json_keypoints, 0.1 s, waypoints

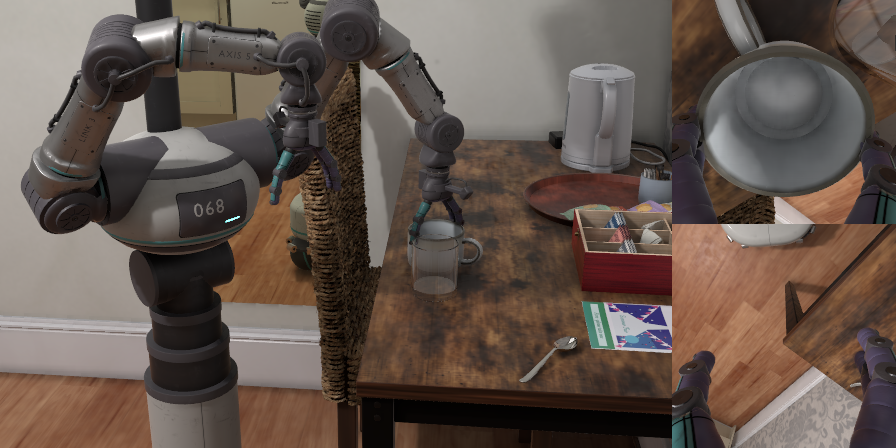R 271 53 228, 0 0 -100, 0 100 0, 83, tips 0 -48 96, 8 47 97, -8 47 97. L 194 364 68, 0 -1 -100, 0 -100 1, 83, tips 0 50 95, 8 -47 96, -8 -47 97. Camera 1194 -589 600, -75 56 -35, 61 80 -2
{"right": {"points": [271.0, 52.6, 347.7, 271.1, 1.0, 227.7, 271.0, 104.2, 227.7], "thumb": [0.0, -47.7, 96.3], "index": [7.6, 47.3, 97.1], "middle": [-7.6, 47.3, 97.1]}, "left": {"points": [194.9, 364.4, 187.5, 194.5, 311.9, 67.9, 194.4, 415.1, 67.1], "thumb": [0.0, 49.5, 95.4], "index": [7.6, -47.3, 96.5], "middle": [-7.6, -47.1, 96.6]}}

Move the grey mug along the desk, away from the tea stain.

{"right": {"points": [270.8, 52.2, 347.8, 270.9, 14.9, 227.8, 270.8, 89.7, 227.8], "thumb": [0.0, -34.0, 96.4], "index": [7.6, 30.2, 97.2], "middle": [-7.6, 30.2, 97.2]}, "left": {"points": [195.1, 364.4, 254.5, 194.8, 318.6, 134.7, 194.7, 409.1, 134.2], "thumb": [0.0, 5.5, 95.4], "index": [7.6, -11.3, 97.5], "middle": [-7.6, -11.1, 97.6]}}
